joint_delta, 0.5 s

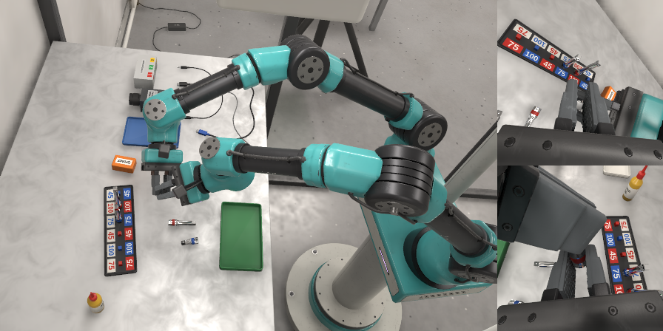R joints -7 57 56 41 64 67, 789 -43 134, 7 83 -55, 97 7 23, 16. L joints -22 48 80 88 -24 117, 783 -15 174, 84 -8 -54, 21 -87 45, 11. Camera 786 554 1092, -20 -56 -81, -98 15 13

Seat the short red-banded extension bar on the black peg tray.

R500500500500500500514 L500500500500500501489
